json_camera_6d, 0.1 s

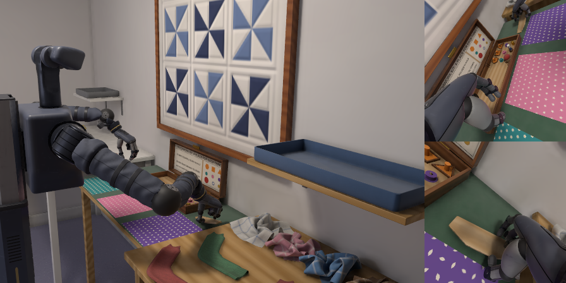R -12 321 1623, -1 97 23, 83 -12 54, 26, tips 16 19 107, 17 75 108, 6 45 62, -11 43 56, -22 42 51. L -414 75 1969, -1 97 23, -98 -6 20, 29, tips 15 -25 125, 24 -69 125, 7 -69 125, -10 -40 66, -21 -39 60. Base. Camera 705, 1 -97 -23
{"right": {"position": [-0.012, 0.321, 1.623], "rotation": [-0.553, -0.199, 0.809, 0.833, -0.117, 0.540], "gripper": 0.026, "thumb": [0.016, 0.019, 0.107], "index": [0.017, 0.075, 0.108], "middle": [0.006, 0.045, 0.062], "ring": [-0.011, 0.043, 0.056], "little": [-0.022, 0.042, 0.051]}, "left": {"position": [-0.414, 0.075, 1.969], "rotation": [-0.210, 0.221, -0.952, -0.978, -0.056, 0.202], "gripper": 0.029, "thumb": [0.015, -0.025, 0.125], "index": [0.024, -0.069, 0.125], "middle": [0.007, -0.069, 0.125], "ring": [-0.010, -0.040, 0.066], "little": [-0.021, -0.039, 0.060]}, "base": [0.000, 0.000, 0.000]}

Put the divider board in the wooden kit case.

{"right": {"position": [-0.011, 0.320, 1.623], "rotation": [-0.538, -0.203, 0.818, 0.842, -0.087, 0.532], "gripper": 0.010, "thumb": [0.017, 0.024, 0.105], "index": [0.017, 0.070, 0.107], "middle": [0.006, 0.045, 0.063], "ring": [-0.010, 0.043, 0.056], "little": [-0.022, 0.042, 0.051]}, "left": {"position": [-0.403, 0.080, 1.956], "rotation": [-0.184, 0.225, -0.957, -0.983, -0.023, 0.184], "gripper": 0.024, "thumb": [0.015, -0.026, 0.125], "index": [0.023, -0.067, 0.125], "middle": [0.007, -0.067, 0.125], "ring": [-0.010, -0.040, 0.066], "little": [-0.021, -0.040, 0.060]}, "base": [0.000, 0.000, 0.000]}
